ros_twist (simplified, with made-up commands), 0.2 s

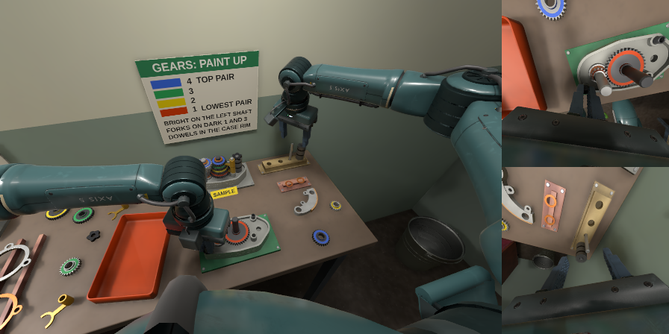R 580 -296 117, 13 -20 -97, 82 57 -1, 64. L 339 14 56, 0 -1 -100, -45 -89 1, 9. Base. Camera 109 -22 496, 70 -20 -69, -27 -96 0

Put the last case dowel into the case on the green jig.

right_twist: {linear: {x: 0.000, y: 0.000, z: 0.000}, angular: {x: 0.00, y: 0.00, z: 0.00}}
right_gripper: {position: 0.064}
left_twist: {linear: {x: 0.000, y: 0.000, z: -0.016}, angular: {x: 0.00, y: 0.00, z: 0.00}}
left_gripper: {position: 0.000}
cmd_vel: {linear: {x: 0.000, y: 0.000}, angular: {z: 0.00}}
